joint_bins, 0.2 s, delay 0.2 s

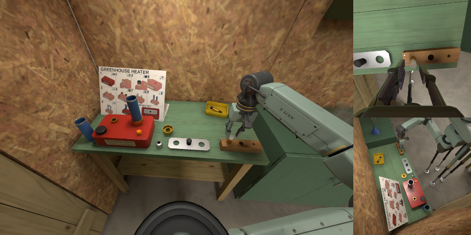R joints 84 100 -79 109 -76 97 -148, 631 -214 916, 0 0 -100, -8 -100 0, 35. Torso joints 619. Base. Head 5 43. Camera 238 7 1354, 73 6 -68, 9 -100 0

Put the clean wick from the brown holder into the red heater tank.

128 127 126 128 126 127 128 70 128 128 128 128 128 128
